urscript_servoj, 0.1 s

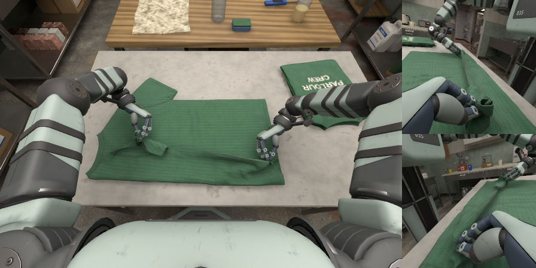R joints 101 32 18 80 -4 -80 -78, 341 -227 49, -84 0 -54, 2 100 -3, 0, tips 12 28 105, 18 40 105, 4 42 106, -11 39 102. L joints 91 17 28 47 47 -100 -119, 419 209 66, -84 0 -54, -3 100 4, 0, tips 13 -32 105, 18 -44 106, 3 -41 106, -10 -39 103. Torso joints 748. Base. Head 0 62. Camera 120 0 642, 47 0 -89, 0 -100 0
servoj([1.7607, 0.5634, 0.3167, 1.4023, -0.0774, -1.3891, -1.3639]) # right
rq_move(255) # right
set_thumb([0.012, 0.028, 0.105]) # right
set_index([0.018, 0.040, 0.105]) # right
set_middle([0.004, 0.042, 0.106]) # right
set_ring([-0.011, 0.039, 0.102]) # right
servoj([1.5810, 0.2919, 0.4954, 0.8228, 0.8251, -1.7438, -2.0709]) # left
rq_move(255) # left
set_thumb([0.013, -0.032, 0.105]) # left
set_index([0.018, -0.044, 0.106]) # left
set_middle([0.003, -0.041, 0.106]) # left
set_ring([-0.010, -0.039, 0.103]) # left
set_torso([0.748])
set_base([0.000, 0.000, 0.0000])
set_head([-0.0016, 1.0824])

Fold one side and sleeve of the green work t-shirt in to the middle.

servoj([1.6966, 0.5480, 0.3505, 1.3289, -0.0757, -1.4356, -1.3457]) # right
set_thumb([0.019, 0.068, 0.081]) # right
set_index([0.014, 0.017, 0.091]) # right
set_middle([0.004, 0.030, 0.098]) # right
set_ring([-0.010, 0.038, 0.103]) # right
servoj([1.4776, 0.2298, 0.4361, 0.6526, 0.7502, -1.8568, -2.0420]) # left
set_thumb([0.018, -0.072, 0.079]) # left
set_index([0.014, -0.019, 0.092]) # left
set_middle([0.004, -0.029, 0.099]) # left
set_ring([-0.010, -0.039, 0.102]) # left
set_base([0.000, 0.000, -0.0001])
set_head([-0.0016, 1.0798])
